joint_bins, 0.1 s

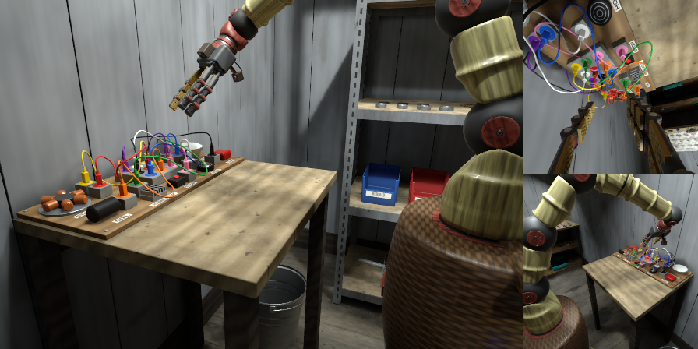R joints 16 23 11 85 51 62 -104, 730 -6 205, 33 62 -71, -88 47 0, 56. Torso joints 87. Base. Camera 192 737 310, 37 -87 -31, -92 -39 0

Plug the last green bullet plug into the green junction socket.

128 113 132 144 134 115 130 178 128 128 128 128
